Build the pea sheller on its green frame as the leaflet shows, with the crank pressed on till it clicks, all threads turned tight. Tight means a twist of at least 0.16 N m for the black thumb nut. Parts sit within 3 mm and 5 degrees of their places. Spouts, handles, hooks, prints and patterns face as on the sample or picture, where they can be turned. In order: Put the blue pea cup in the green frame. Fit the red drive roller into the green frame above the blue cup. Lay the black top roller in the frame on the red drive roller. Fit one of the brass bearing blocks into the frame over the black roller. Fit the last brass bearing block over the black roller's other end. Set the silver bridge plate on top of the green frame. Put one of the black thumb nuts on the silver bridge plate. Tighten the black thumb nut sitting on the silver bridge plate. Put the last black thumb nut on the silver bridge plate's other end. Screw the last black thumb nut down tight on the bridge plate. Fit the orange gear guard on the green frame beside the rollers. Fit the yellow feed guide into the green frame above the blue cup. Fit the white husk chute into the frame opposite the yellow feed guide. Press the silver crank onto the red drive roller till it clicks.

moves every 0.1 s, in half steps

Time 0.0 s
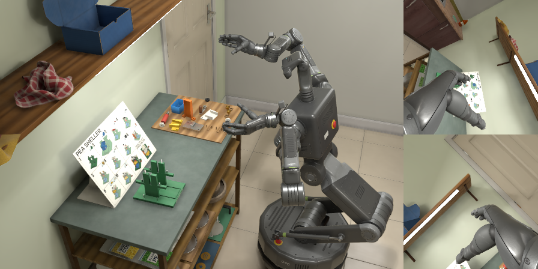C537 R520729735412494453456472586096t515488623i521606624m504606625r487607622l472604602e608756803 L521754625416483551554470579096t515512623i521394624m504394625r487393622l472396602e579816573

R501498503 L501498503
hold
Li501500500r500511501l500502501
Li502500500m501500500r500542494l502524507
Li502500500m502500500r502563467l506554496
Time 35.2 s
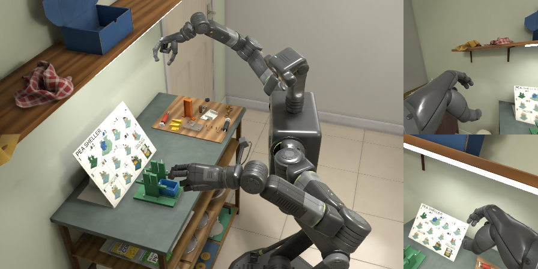C537 R449721683469591472407477528040t515520624i524574625m506574625r490540567l479539560e544728720 L479719494444565551583550527062t515492624i524415625m506415625r490460566l479461559e591739458

R482574585536500481500e499508502
R481576582534500480500
R480578580534502482500
R480582578534502482500
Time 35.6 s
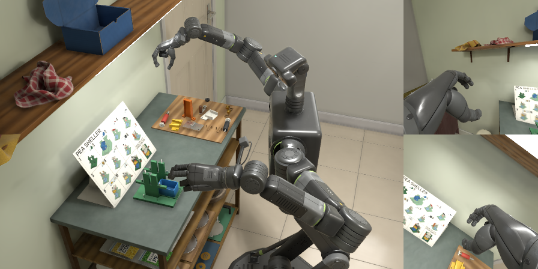C537 R447734699480598491404483524040t515520624i524574625m506574625r490540567l479539560e544730720 L479719494444565551583550527062t515492624i524415625m506415625r490460566l479461559e591739458

R481586574534502482500
R480588571534500482500
R481590568534500482500
R481592568534500482500
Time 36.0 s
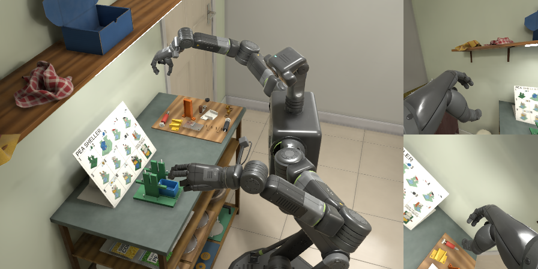C537 R444751714493599513403490522040t515520624i524574625m506574625r490540567l479539560e542733720 L479719494444565551583550527062t515492624i524415625m506415625r490460566l479461559e591739458

R483594564530502485500
R483598562528502486500
R484600560523500487500
R485600556518500489500
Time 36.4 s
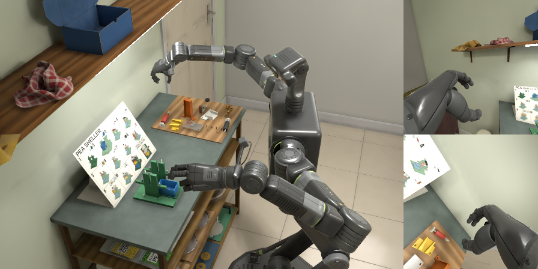C537 R441772729505594535402498521040t515520624i524574625m506574625r490540567l479539560e538738719 L479719494444565551583550527062t515492624i524415625m506415625r490460566l479461559e591739458

R488602555513500492500
R488604553510500495500
R490604549
R489608545e487530494
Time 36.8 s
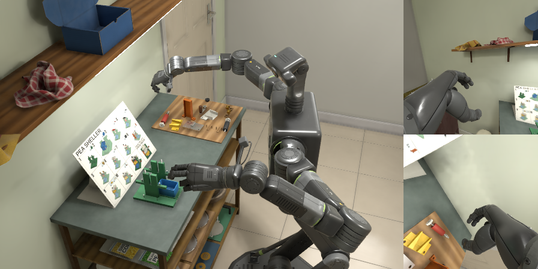C537 R439790738509591541402500521040t515519624i524574625m506574625r490540567l479539560e536745718 L479719494444565551583550527062t515492624i524415625m506415625r490460566l479461559e591739458

R491610539
R491606533
R493600527
R494586519
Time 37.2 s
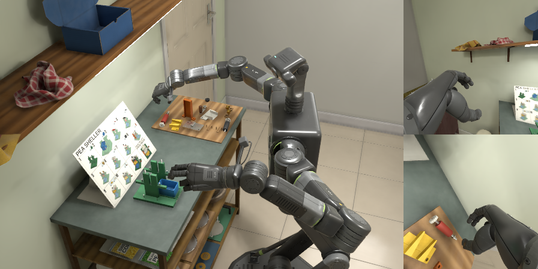C537 R437812746509591541402501521040t515519624i524574625m506574625r490540567l479539560e532752716 L479719494444565551583550527062t515492624i524415625m506415625r490460566l479461559e591739458

R496570513
R498552506
R501536504
R499526502
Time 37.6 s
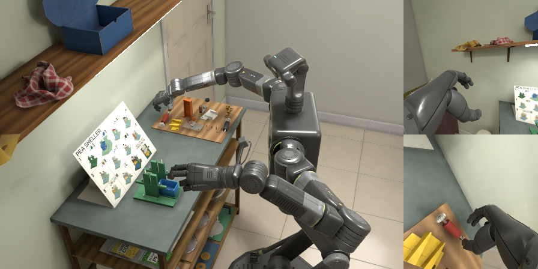C537 R436826748509591541402500521040t515519624i524574625m506574625r490540567l479539560e529757714 L478719494444565551583550527062t515492624i524415625m506415625r490460566l479461559e591739458

R501522503
R500520500
R499512502
hold
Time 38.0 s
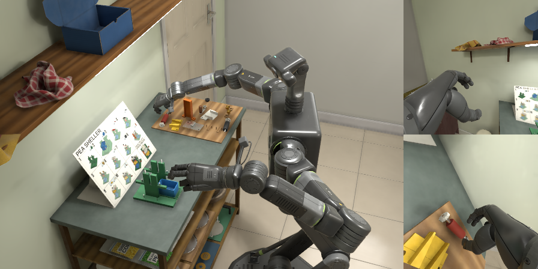C537 R436830749509591541402500521040t515519624i524574625m506574625r490540567l479539560e529759713 L479719494444565551583550527062t515492624i524415625m506415625r490460566l479461559e591739458

R500500500
hold
hold
R498506499
R496516501
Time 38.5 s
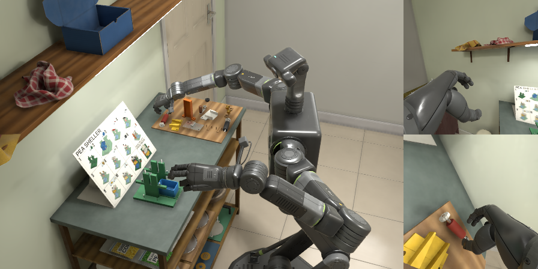C537 R436830749509591541402500521040t515519624i524574625m506574625r490540567l479539560e528759713 L479719494444565551583550527062t515492624i524415625m506415625r490460566l479461559e591739458

R496528501
R497532503
R499532504
R499528504502500501500t500501500i500499500m500499500
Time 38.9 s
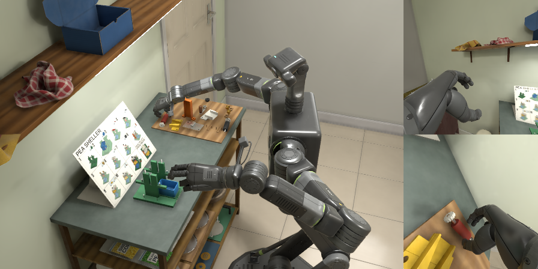C537 R436836749509591541402500521040t515519624i524574625m506574625r490540567l479539560e526762710 L479719494444565551583550527062t515492624i524415625m506415625r490460566l479461559e591739458

R501522504t500503500m500498500r500500499
R501516503t500501500m500499500
R501510503t500505499i500498499m500498499
Rt500501500i500499500m500499500
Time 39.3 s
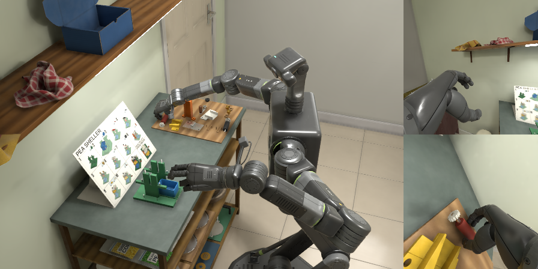C537 R436839750508590542402500521036t515522624i524573625m506572625r490540566l479539560e525764709 L479719494444565551583550527062t515492624i524415625m506415625r490460566l479461559e591739458

Rt500504500i500498500m500498500
Rt501509498i500495499m500495499r500500498l500500498
Rt501516496i499492499m500492498r500500497l501500497
Rt501518495i499490498m499491497r500500497
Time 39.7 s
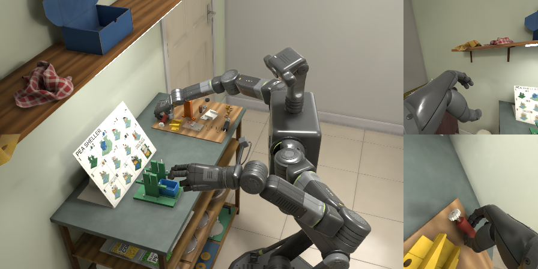C537 R436840750508590542402500521023t516530623i523568624m506568624r490540564l479539558e525765709 L479719494444565551583550527062t515492624i524415625m506415625r490460566l479461559e591739458

Rt501510497i500494499m499494498r500500497l501501497
Rt500508498i500494499r500500497
Rr500500497l500500498
Rt500511497i499493499m500493498r500500497l500500498
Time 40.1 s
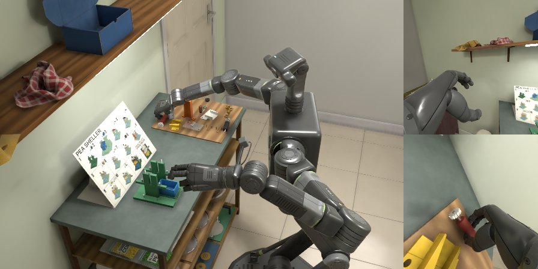C537 R436840750508590542402499521021t516531623i523568625m506567624r490540561l479540555e525765709 L479719494444565551583550527062t515492624i524415625m506415625r490460566l479461559e591739458

Rt501513496i499492498m500492498l500500498
Rt501515496i499491498m500491498r500501497l500501498
Rl500501498
Rt501511497i500494499m500494498r500500499l500500499
Rt500502499i500499500m500499499r500499501l500499501
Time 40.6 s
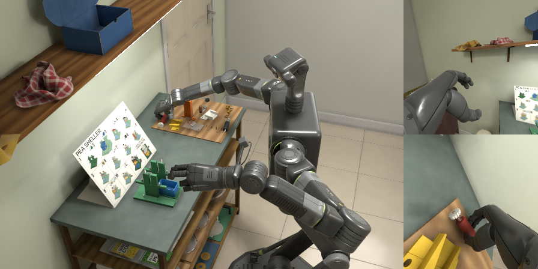C537 R436840750508590542402500521020t516531623i523567625m506566625r490540557l478541552e525765709 L479719494444565551583550527062t515492624i524415625m506415625r490460566l479461559e591739458

Rt500499500i500501500m500501500
Rt500499500i500502500m500502500r500500501
Rt500499500i500503500m500502500
Rt500498500i500503500m500503500
